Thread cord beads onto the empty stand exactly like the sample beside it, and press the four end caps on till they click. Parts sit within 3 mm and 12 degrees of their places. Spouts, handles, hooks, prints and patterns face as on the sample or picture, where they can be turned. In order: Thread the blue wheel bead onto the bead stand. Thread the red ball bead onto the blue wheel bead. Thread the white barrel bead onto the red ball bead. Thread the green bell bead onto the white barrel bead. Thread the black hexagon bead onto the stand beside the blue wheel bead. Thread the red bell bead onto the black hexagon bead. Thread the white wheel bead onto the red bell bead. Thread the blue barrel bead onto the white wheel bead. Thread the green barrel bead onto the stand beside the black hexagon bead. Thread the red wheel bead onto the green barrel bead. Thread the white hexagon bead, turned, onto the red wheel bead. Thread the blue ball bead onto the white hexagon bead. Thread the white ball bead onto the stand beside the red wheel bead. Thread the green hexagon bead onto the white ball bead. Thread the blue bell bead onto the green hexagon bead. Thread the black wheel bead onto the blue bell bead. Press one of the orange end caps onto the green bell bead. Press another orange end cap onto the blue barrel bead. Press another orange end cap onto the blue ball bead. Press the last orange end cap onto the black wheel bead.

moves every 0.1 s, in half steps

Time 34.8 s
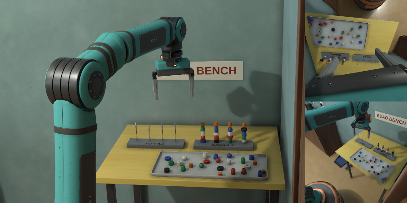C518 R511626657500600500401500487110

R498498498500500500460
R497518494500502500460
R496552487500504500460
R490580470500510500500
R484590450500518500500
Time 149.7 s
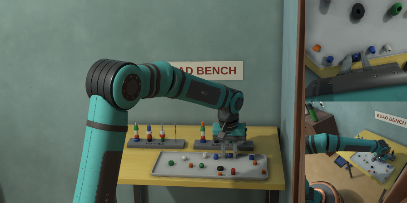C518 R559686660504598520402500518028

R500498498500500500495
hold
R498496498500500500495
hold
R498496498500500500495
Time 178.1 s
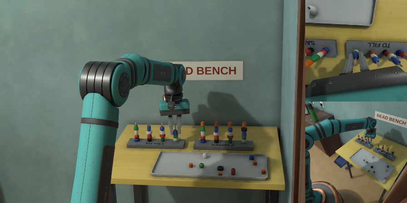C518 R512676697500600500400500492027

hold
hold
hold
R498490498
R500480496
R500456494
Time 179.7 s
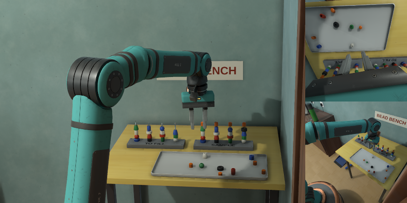C518 R534658660500600500400500500032

R558536398500506500500
R553556406500506500500
R549568411500506500500
R542576423498504498500
R534572437498504498500
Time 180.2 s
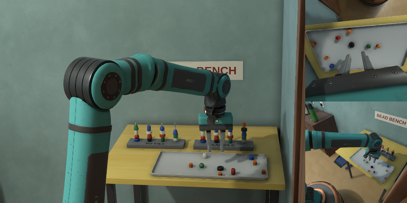C518 R546673640500600500400500504032

R520552461
R509530480
R502510492
hold
hold
hold
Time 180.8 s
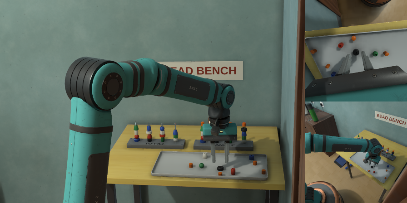C518 R548679637500600499400500505032

R500504500502500500500
R500512500
R500520500
R498524498
R498524498
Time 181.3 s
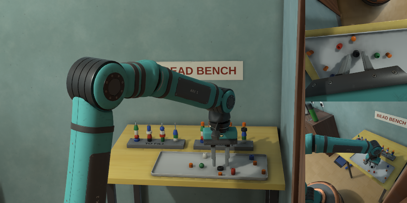C518 R548683637500600500400500505032

R498520498
R500512498
R500506498
hold
R498500498
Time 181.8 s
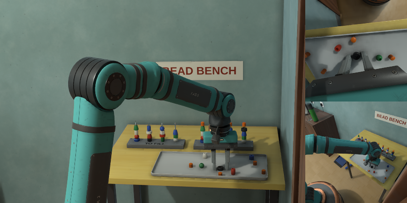C518 R548686637500600500400500505032

R498498498500500500495
hold
hold
R498496498500500500495
hold
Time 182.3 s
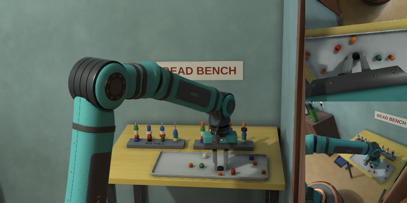C518 R548686637500600500400500505022

R498496498500500500495
hold
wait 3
R500490498
R498480500
R493456510
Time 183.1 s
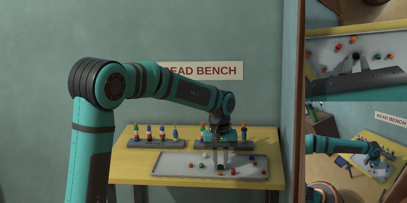C518 R548684637500600500400500505021

R481434525
R469416548
R458412566
R450418581
R447428589
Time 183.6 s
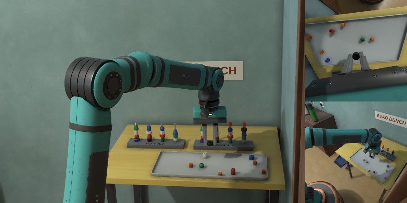C518 R540666651500600500400500505021

R441448595
R437466601
R434484606
R434494610
R434496610
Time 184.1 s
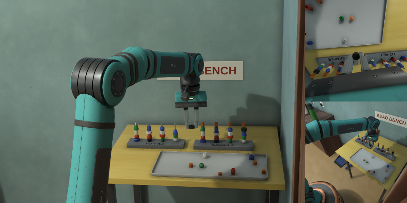C518 R525661675500600499400500505021

R434498608
R437498599
R445496587
R461496562
R476496535
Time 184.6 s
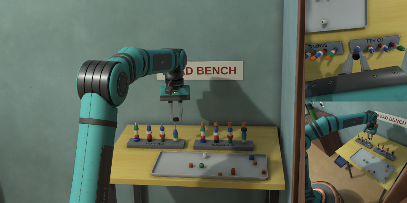C518 R513661696500600500400500505021

R489496513
hold
hold
hold
R500504500
R500508500
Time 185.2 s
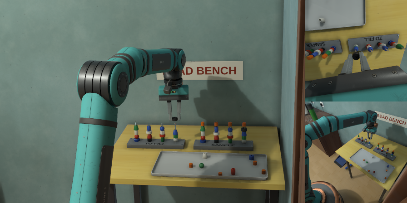C518 R512661697500600500400500505021

R500514500
R500516498
R498518498
R498520498
R498524498
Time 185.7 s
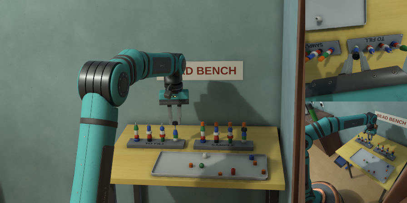C518 R513666697500600500400500505021

R500528498
R500524498
R498518498
R498508498
hold
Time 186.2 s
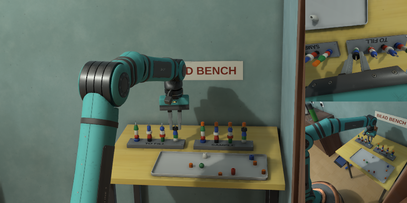C518 R513671697500600500400500505021

hold
R498498498500500500510
hold
hold
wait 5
R500492498
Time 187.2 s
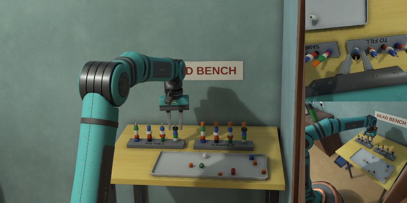C518 R512671697500600500400500505031

R500484498
R500480492
R501482480
R506488456500502500500
R514492427500506500500
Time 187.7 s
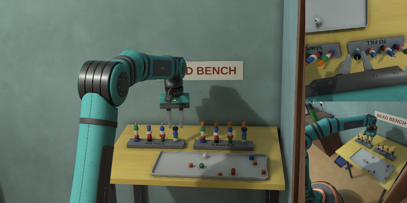C518 R513668694500600500400500506031

R520494401502508500491
R522496386502508500500
R522496380500508498500
R522498377498508498500
R523504379500508500500
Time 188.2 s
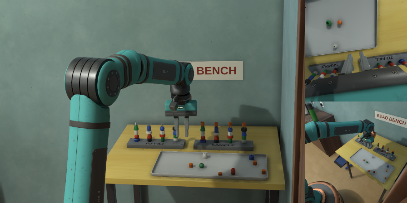C518 R518668669500600500401500512022

R524514380500508500500
R520530392500508500500
R515548413498506498500
R511552442498504500500
R507540468
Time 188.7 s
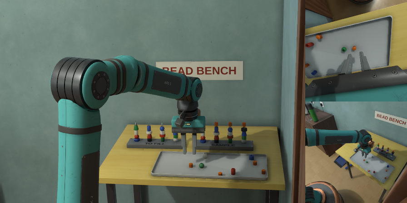C518 R523676647500600500402500517022

R502520486500502500500
hold
R498500498
hold
hold
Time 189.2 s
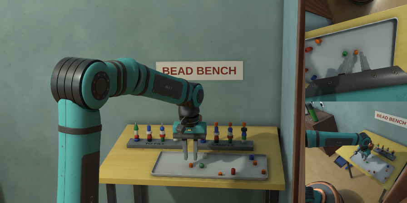C518 R523680645500600500402500518022

hold
R500502498
R500510500
R500520500
R498522500
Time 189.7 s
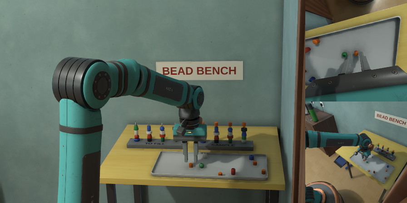C518 R524682645500600500402500518022

R498522498
R498518498
R500512498
R500506498
hold
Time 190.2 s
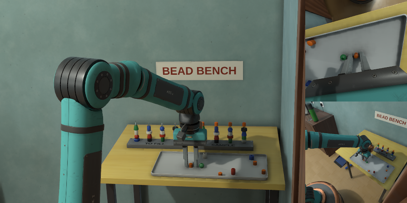C518 R524686645500600500402500518022

R498500498
R498498498500500500495
hold
R500496498500500500495
hold
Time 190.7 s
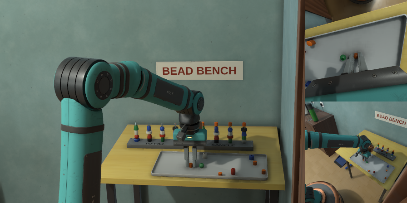C518 R524686645500600500402500518013

R500498498500500500496
R498498498
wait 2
R500492498
R498482500
R491458508
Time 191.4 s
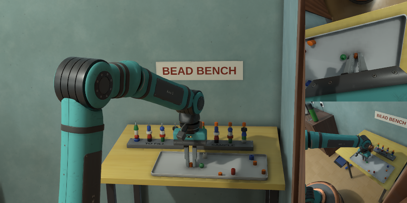C518 R524686645500600500402500518013

R481438518
R466420535
R453416554
R441418568
R435426575
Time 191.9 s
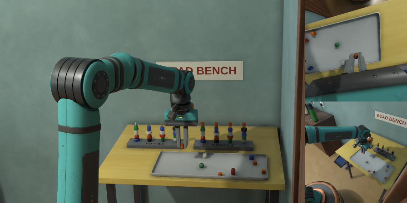C518 R516669655500600500402500518013

R429442580
R426460585
R423480590
R421490590502500500500
R419496590
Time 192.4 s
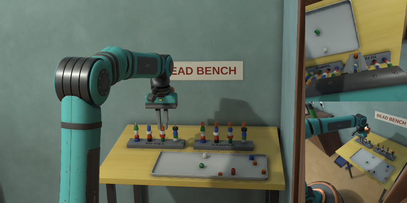C518 R499661675500600500402500518013

R419498590
R419498592
R421498592
R426498585
R436498573
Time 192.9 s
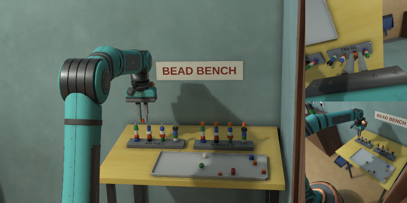C518 R481661697501600500402501518013

R454496549
R474496527
R488496510
hold
hold
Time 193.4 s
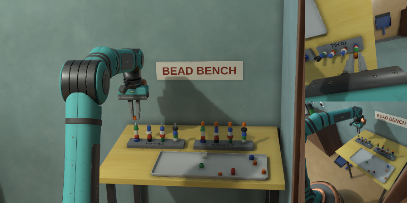C518 R474661704500600500402500518013

hold
R500502498500500500490
R500508500
R500516500
R500518498
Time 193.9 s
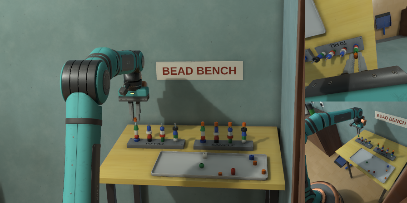C518 R475663704500600500402500518012

R500516498
R498514498
R498514498
R498514498
R498514498
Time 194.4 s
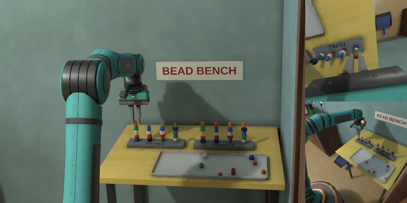C518 R475666704500600501402500518012

R498516498
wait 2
R498508498
R498498498
R498494498
R498492498
hold
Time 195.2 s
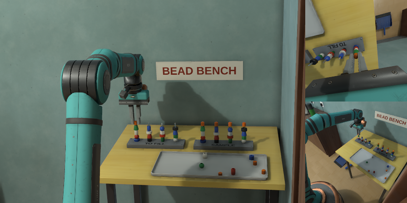C518 R475666704500600500402500518012

hold
R498492498502500500510
hold
hold
R500496498
R500494498
